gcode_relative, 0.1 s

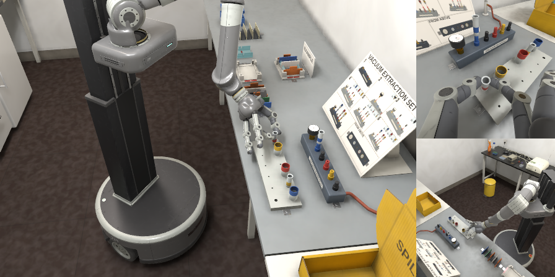R 617 106 73, 81 -7 -58, -8 -100 2, 13, tips 0 -19 176, 30 121 160, 0 17 178, -30 123 158. Base. Camera 1005 -917 1006, -42 62 -67, 84 54 -3

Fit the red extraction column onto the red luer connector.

G91 G1 X7.0 Y-1.4 Z11.1 A0.0 B0.0 C-0.3 S0.2
M100 (thumb) 0.0 2.8 -1.2
M100 (index) 0.0 -3.4 2.6
M100 (middle) 0.0 -3.7 -2.6
M100 (ring) 0.0 -2.3 1.5
